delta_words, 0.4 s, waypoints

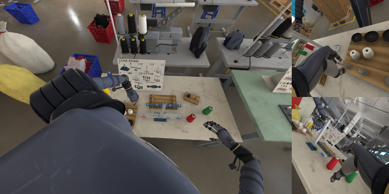R 418 721 144, -34 80 49, -42 -60 68, 96, tips 15 -12 123, 21 106 124, 4 106 125, -13 107 122, -28 104 102. L -113 801 408, 0 100 -1, -59 1 81, 13, tips 15 -27 124, 15 -66 125, 6 -44 74, -10 -40 66, -22 -39 59. Base. Head 44 60. Camera 889, 0 87 50, 100 0 0

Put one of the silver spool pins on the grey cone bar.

Rr500500500 L down 2 tipaway 0 open 1t500500500i500500500m500500499r500500499l501500500 B500500500 E499500
